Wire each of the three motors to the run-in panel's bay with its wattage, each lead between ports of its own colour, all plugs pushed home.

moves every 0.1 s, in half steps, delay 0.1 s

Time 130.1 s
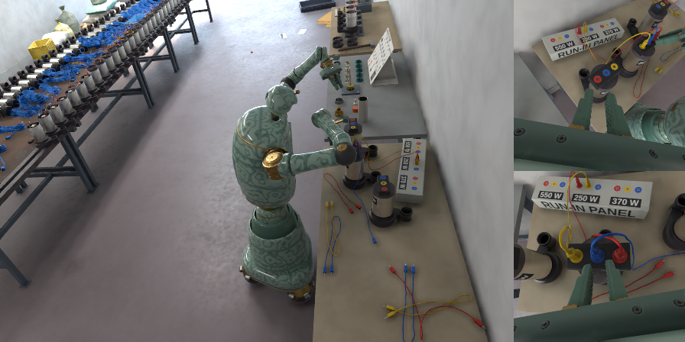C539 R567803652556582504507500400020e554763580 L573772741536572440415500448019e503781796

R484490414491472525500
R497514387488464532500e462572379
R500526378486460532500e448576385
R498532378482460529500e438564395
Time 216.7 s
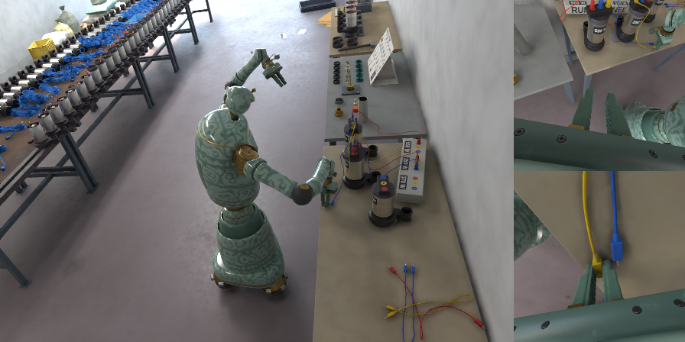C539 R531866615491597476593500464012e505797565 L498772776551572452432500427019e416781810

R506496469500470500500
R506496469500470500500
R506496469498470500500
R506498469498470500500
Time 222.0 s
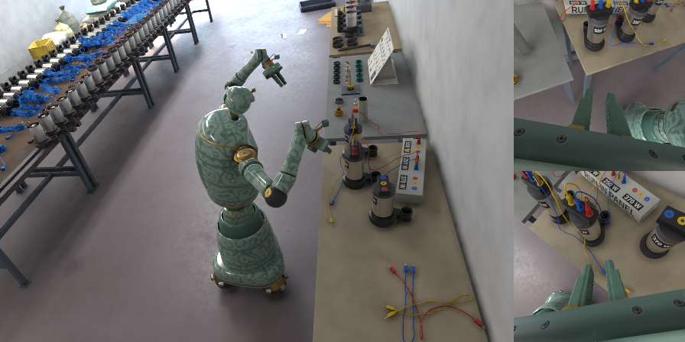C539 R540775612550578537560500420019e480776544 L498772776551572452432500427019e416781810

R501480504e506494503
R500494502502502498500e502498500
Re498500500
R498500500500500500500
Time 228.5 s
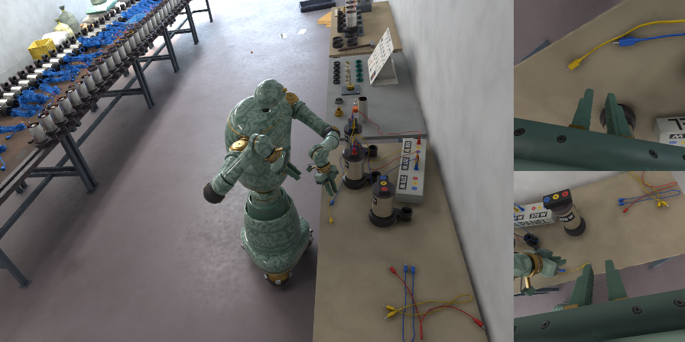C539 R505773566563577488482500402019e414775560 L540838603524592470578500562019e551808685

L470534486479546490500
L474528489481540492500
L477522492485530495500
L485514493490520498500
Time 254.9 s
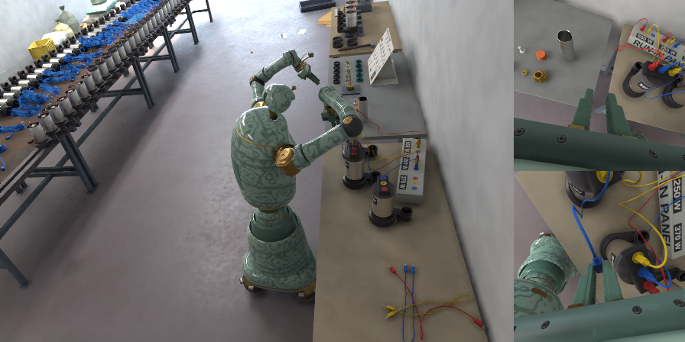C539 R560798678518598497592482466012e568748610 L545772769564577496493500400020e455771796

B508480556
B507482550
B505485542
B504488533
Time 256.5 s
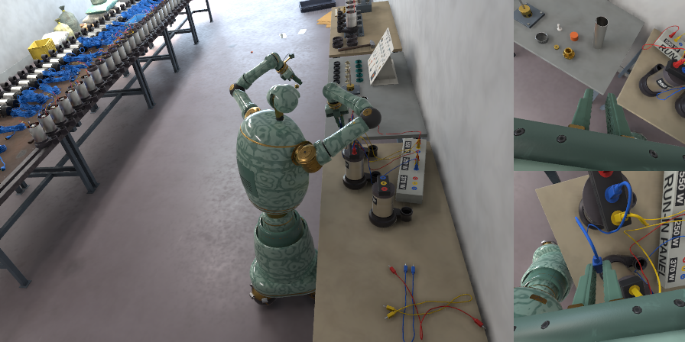C539 R567798688519598507596483476012e589750619 L522772777563577512519500402020e428771780

R612504446527546495500e520544392
R620510455528548491500e514550405 Le498500500
R627514465529546487500
R628520477528544483500
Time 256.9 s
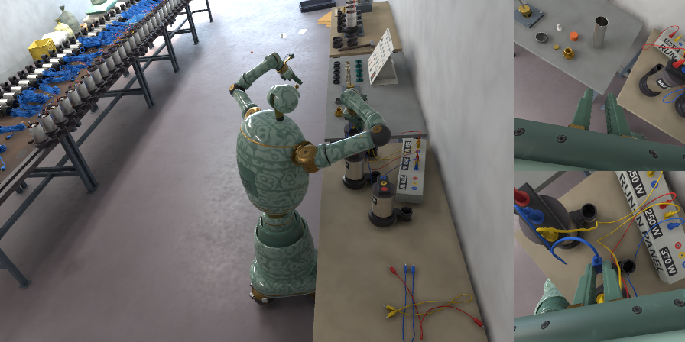C539 R591799676526595519582489443012e593759596 L522772777563577512519500402020e428771780

R632528488528544479500
R630534500527544477500
R628540510525544474500
R623546515522544471500
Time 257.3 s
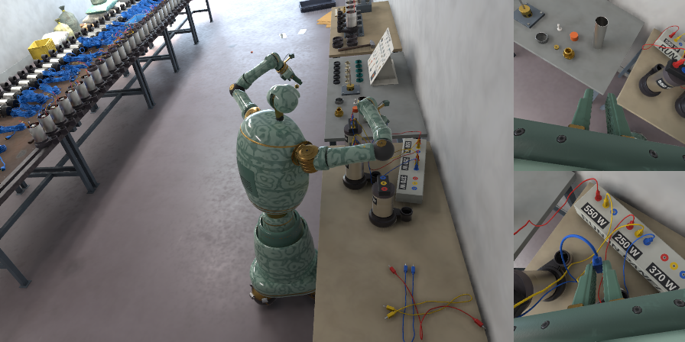C539 R619805673546585525557494418012e594770588 L522772777563577512519500402020e428771780

R618554520520542469500
R612562523516542466500
R603564525514540468500
R585568522509534471500
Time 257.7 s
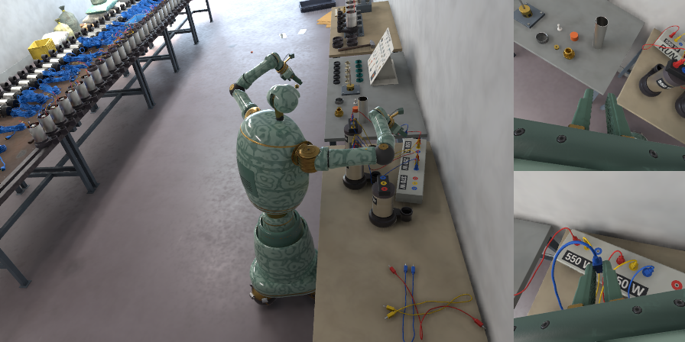C539 R648819677572568516523498403012e597783599 L522772777563577512519500402020e428771780

R566568518506524477500
R543566512503514486500e496534544
R525560507
R515552505
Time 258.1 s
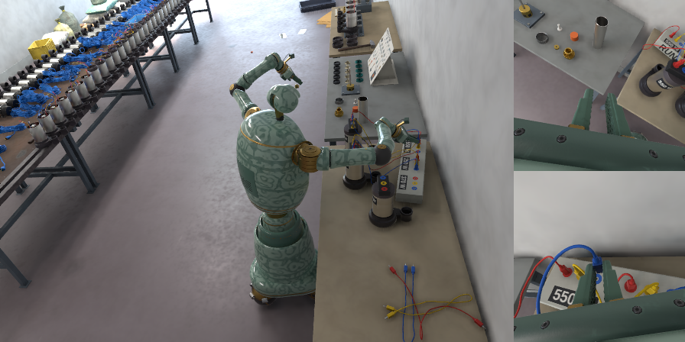C539 R660832680581558506507500400012e596790607 L522772777563577512519500402020e428771780

R509544504
R504526503
R500508502
hold
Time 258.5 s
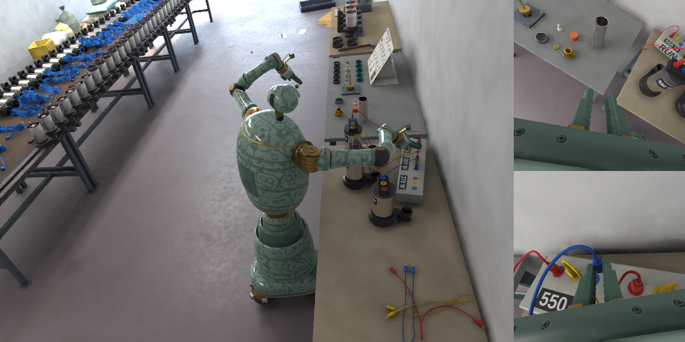C539 R663841680582557506507500400012e595794610 L522772777563577512519500402020e428771780

hold
hold
hold
hold
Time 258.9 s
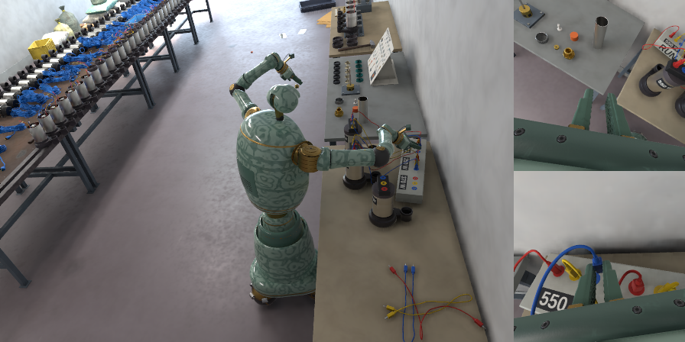C539 R663841681582557506507500400012e595794610 L522772777563577512519500402020e428771780

hold
R497506514
R495514528
R494518523
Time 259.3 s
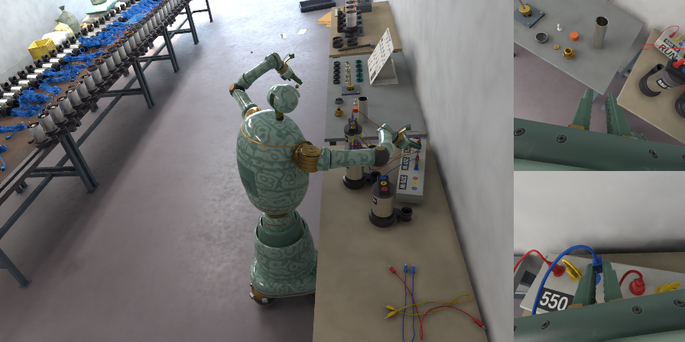C539 R663841682582557506507500400012e595795611 L522772777563577512519500402020e428771780

R496518511
R497518504
R500514500
hold
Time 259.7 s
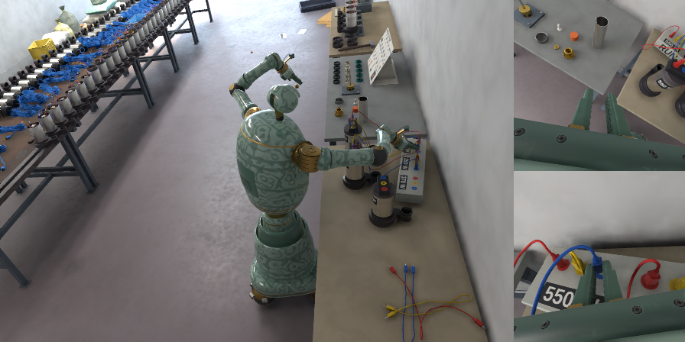C539 R662845685582557506507500400012e594797615 L522772777563577512519500402020e428771780

R498508500
hold
hold
hold
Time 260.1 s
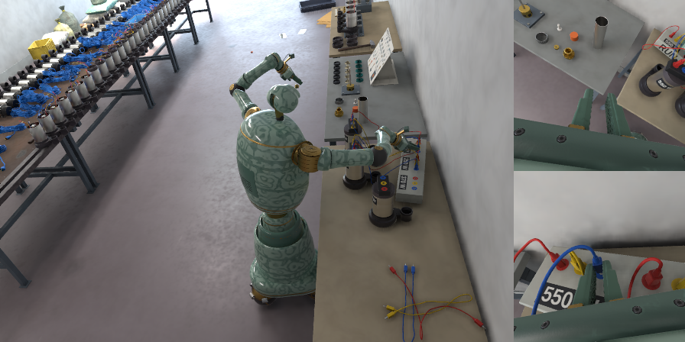C539 R663846685582557506507500400012e594798615 L522772777563577512519500402020e428771780

R498510500501500496500
R498516500501500492500
R498520500500500498500
R500518500500498508500e501496504
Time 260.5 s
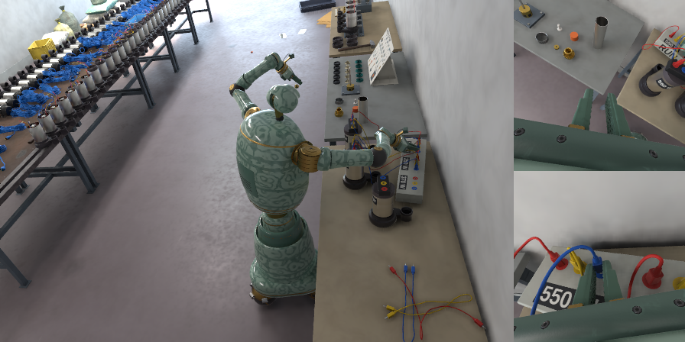C539 R663847685584554506507500400012e594799615 L522772777563577512519500402020e428771780

R502522500500498512500
R502524500500500510500
R502524498503500505500
R500518498506500501500
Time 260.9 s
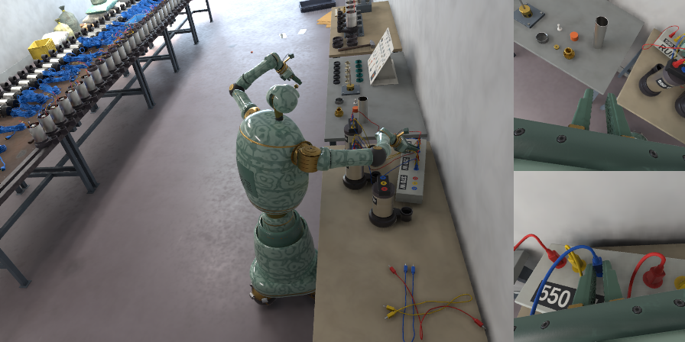C539 R663849685582556506507500400012e594798616 L522772777563577512519500402020e428771780

R500518498502500498500
R500518500497500495500
R500518500492500499500
R500518502491500504500
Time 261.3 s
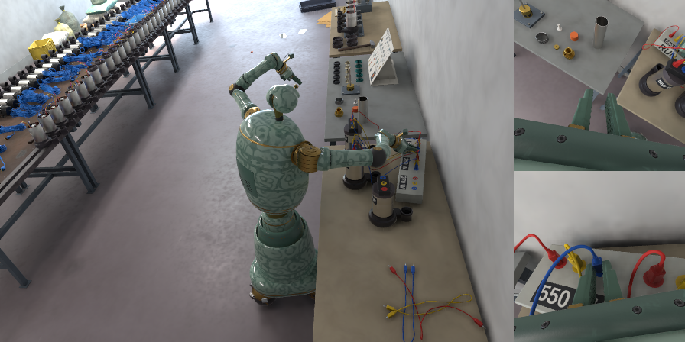C539 R663849685585553507507501400012e594799616 L521772777563577512519500402020e428771780

R502518500497498507500
R500516500503498507500
R500510498504500503500
R498504500502500500500
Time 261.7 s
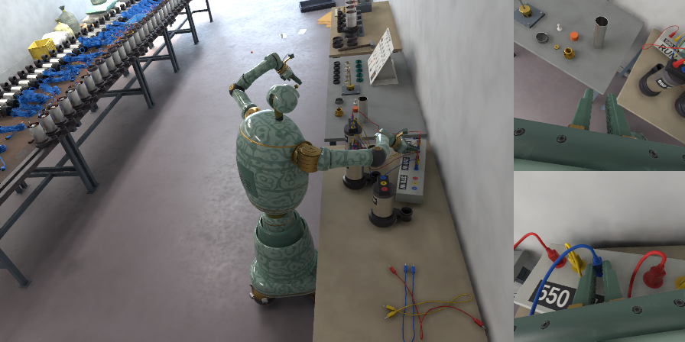C539 R663849685584554506508499400012e594799616 L522772777563577512519500402020e428771780

R496500499500500498500
R496496499500500498500
hold
hold
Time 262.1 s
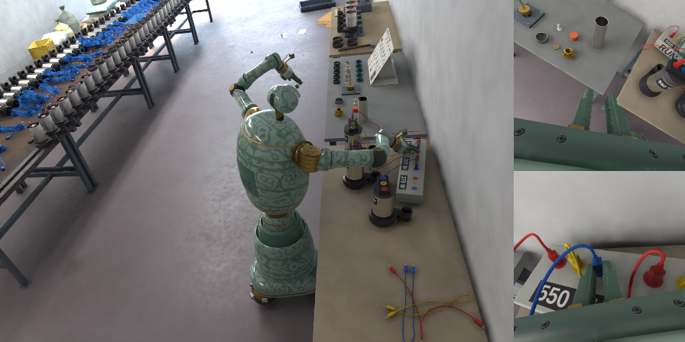C539 R663849685585552506507500400012e594799615 L522772777563577512519500402020e428771780

hold
hold
R496496499500500498510
R496496499500500498508
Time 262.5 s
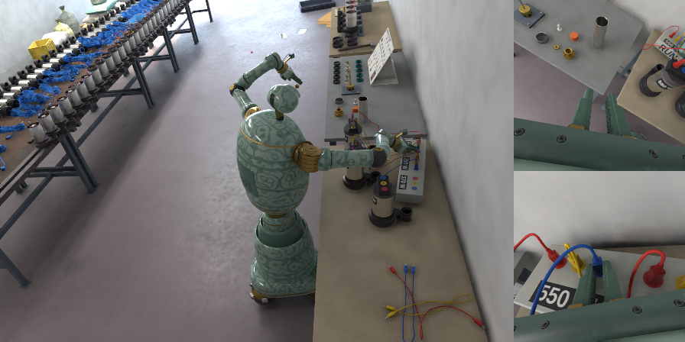C539 R663849685585552506507500400013e594799615 L522772777563577512519500402020e428771780

hold
hold
R496498499499500504500
R482492499500500512500
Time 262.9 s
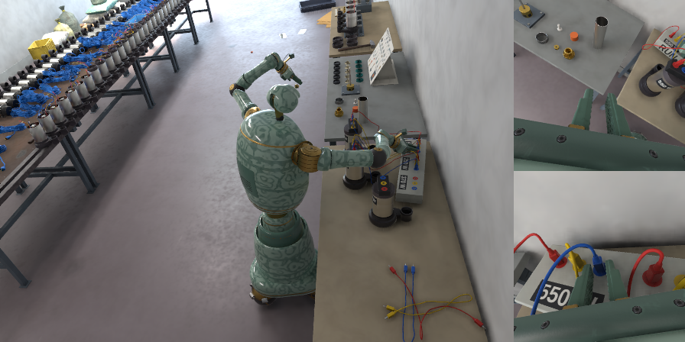C539 R662848685585552506507500400020e594799615 L522772777563577512519500402020e428771780

R470482498500502520500
R464470495499506528500e507468495
R463454493498512532500e508458501
R463430491500520535500
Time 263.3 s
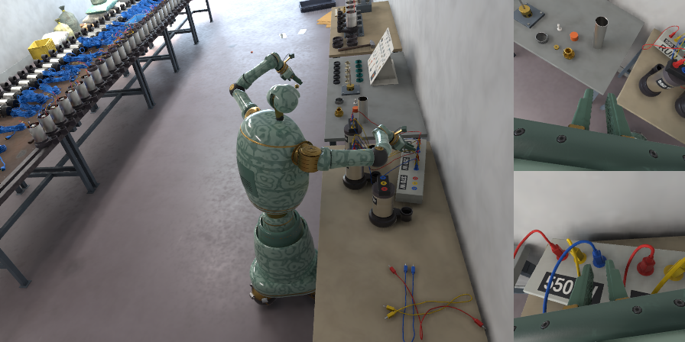C539 R657845685577563505506500400020e595796613 L522772777563577512519500402020e428771780

R466422475499522536500
R469432447500510543500
R475452418501496547500
R481472397499484547500
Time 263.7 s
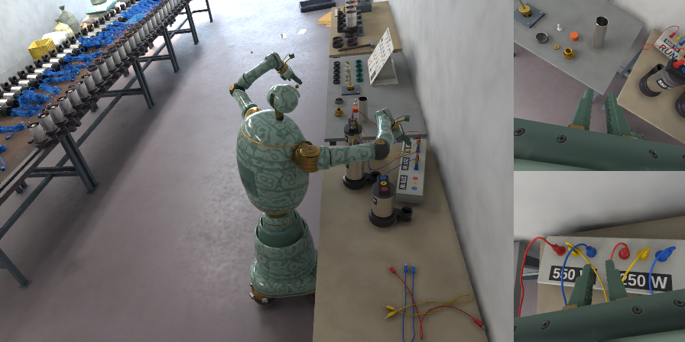C539 R649830679558582497494500400020e596786611 L522772777563577512519500402020e428771780

R484486391498476544500
R486490400499476540500
R489492415498480534500
R494494436498486524500
